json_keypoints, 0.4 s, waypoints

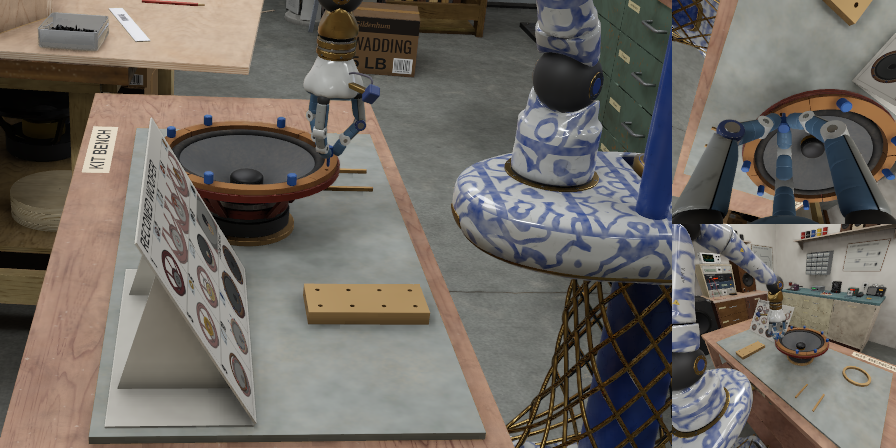R 454 64 183, 0 0 -100, 100 4 0, 8, tips 0 -12 146, 11 6 146, -10 6 146. Base. Camera 660 1609 796, -13 -89 -43, -99 11 7
{"arm": {"points": [453.9, 64.0, 302.8, 439.6, 63.9, 182.8, 467.9, 64.9, 182.8], "thumb": [0.0, -12.4, 145.7], "index": [10.7, 5.9, 145.9], "middle": [-10.0, 6.3, 146.5]}, "base": [0.0, 0.0, 0.000]}

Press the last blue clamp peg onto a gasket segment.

{"arm": {"points": [454.5, 58.5, 302.0, 438.8, 57.6, 182.0, 469.8, 58.6, 182.0], "thumb": [0.0, 7.4, 134.1], "index": [-14.0, -7.7, 127.4], "middle": [15.6, -9.1, 126.7]}, "base": [-0.1, -0.1, 0.000]}
